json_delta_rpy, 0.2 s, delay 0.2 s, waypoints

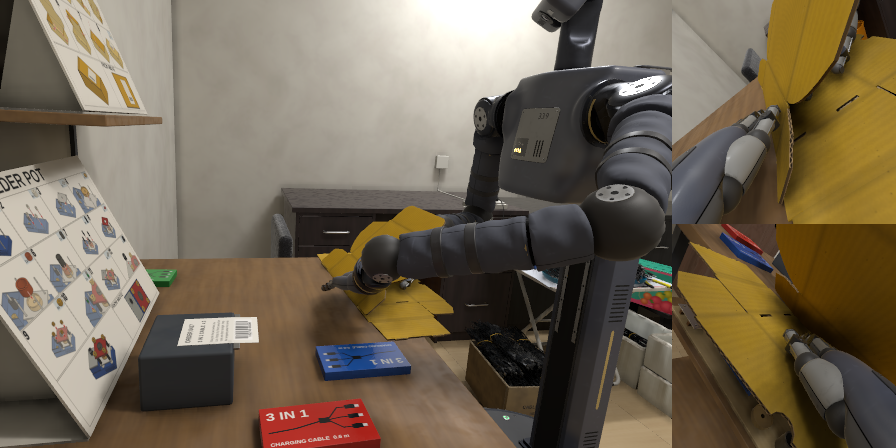R 382 -41 738, 26 15 -95, 84 46 30, 30, tips 55 104 74, 27 143 97, 4 154 101, -18 144 98, -40 122 85. L 522 106 766, -1 -19 -98, -6 98 -19, 27, tips 51 -106 73, 27 -144 96, 4 -153 102, -17 -145 97, -39 -121 88. Base. Camera 758 859 1133, -23 -95 -22, -97 22 5

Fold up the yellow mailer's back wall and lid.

{"right": {"position": {"x": -3.5, "y": -2.4, "z": -10.7}, "rotation": {"roll": -1.7, "pitch": 3.6, "yaw": 0.9}, "grip": 0.16, "thumb": {"thumb_x": 0.3, "thumb_y": 0.0, "thumb_z": -0.4}, "index": {"index_x": 0.2, "index_y": -3.8, "index_z": 4.0}, "middle": {"middle_x": 0.3, "middle_y": -9.6, "middle_z": 10.1}, "ring": {"ring_x": 0.7, "ring_y": -3.3, "ring_z": 3.9}, "little": {"little_x": 0.0, "little_y": 0.1, "little_z": -0.1}}, "left": {"position": {"x": 32.6, "y": 8.0, "z": 15.0}, "rotation": {"roll": -1.0, "pitch": -0.9, "yaw": 4.4}, "grip": 0.38, "thumb": {"thumb_x": 17.8, "thumb_y": 9.9, "thumb_z": 3.0}, "index": {"index_x": -0.1, "index_y": 0.9, "index_z": -0.2}, "middle": {"middle_x": 0.6, "middle_y": 0.9, "middle_z": 0.7}, "ring": {"ring_x": -0.1, "ring_y": 0.4, "ring_z": 0.1}, "little": {"little_x": -0.4, "little_y": -1.7, "little_z": -2.7}}, "base": {"forward": 0.1, "left": 0.0, "turn_left": 0.0}}
